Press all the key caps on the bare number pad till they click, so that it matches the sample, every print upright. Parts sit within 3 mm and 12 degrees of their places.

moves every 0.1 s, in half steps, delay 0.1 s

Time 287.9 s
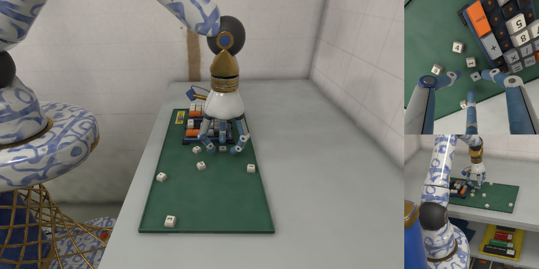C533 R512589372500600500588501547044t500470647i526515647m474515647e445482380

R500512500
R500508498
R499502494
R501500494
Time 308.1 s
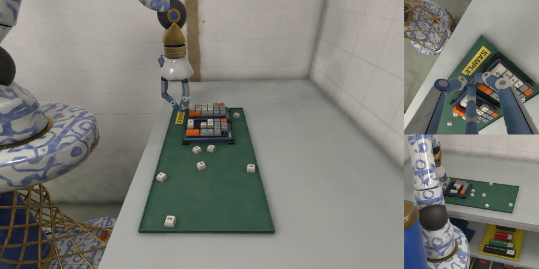C533 R484581415500600500599500513010t500491646i513507647m487507647e423467399

R555500448500508500500t500502499i494499498m507498497
R560500442500508500500
R560500440500508500500
R562500440500508498500
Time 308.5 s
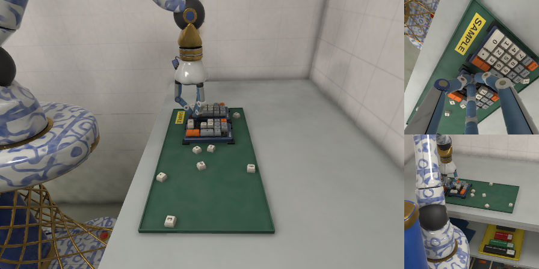C533 R496581403499600500600501507010t500491646i513507647m487507647e431472395

R560500442500508498500
R555500448500506500500
R547500456500506498500
R535500467500506498500
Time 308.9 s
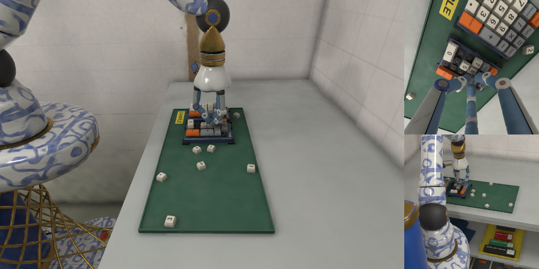C533 R509581391499600500600501501010t500491646i513508647m487507647e439478391

R522500478
R512500489
R503502497
hold
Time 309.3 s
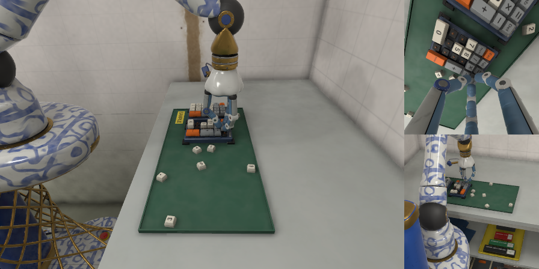C533 R513581387500600500600500499010t500491646i513508647m487507647e442480390

hold
hold
R500502500
R500504500500502500500
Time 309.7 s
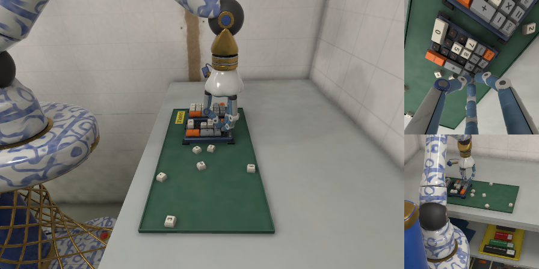C533 R513582387500600500600500499010t500491646i513508647m487507647e442480390

hold
R500502500
hold
hold
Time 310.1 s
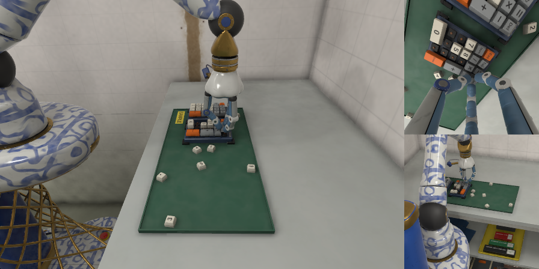C533 R513582387500600500600500498010t500491646i513508647m487507647e442480390

R500500498
hold
Rt500501500i495499498m505498498
Ri498500499m502499499
R500498500t500499500i501500500m499500500
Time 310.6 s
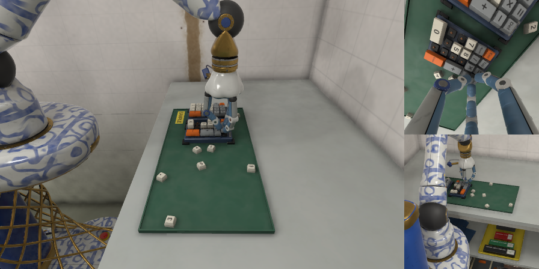C533 R513583387500600500600500498011t500490647i513508647m487507647e442480390

R500496500i501501500m499501500
R500494500t500498500i502501500m498501500
Rt500497500i502502500m498502500
Rt500492500i505503500m496503500
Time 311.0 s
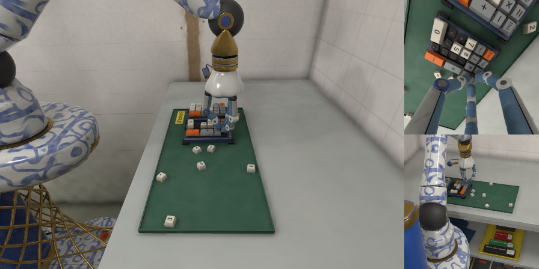C533 R513582387500600500600500498014t500489647i515508647m485508648e442480390

Rt500492500i504502500
Ri501501500m498501499
Rt500497500
hold
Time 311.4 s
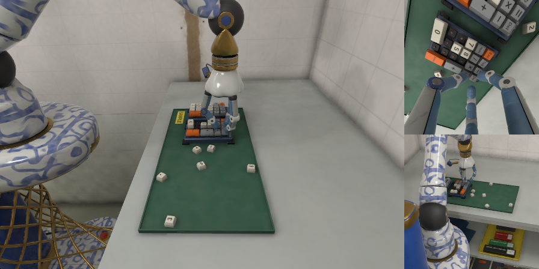C533 R513582387500600500600500498025t500480647i518511647m482510647e442480390

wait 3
R502500501t500505500i495497500m504498500
R506500501
Rt500505500i495497499m504498500
R502502500t500505500i494497499m505497500
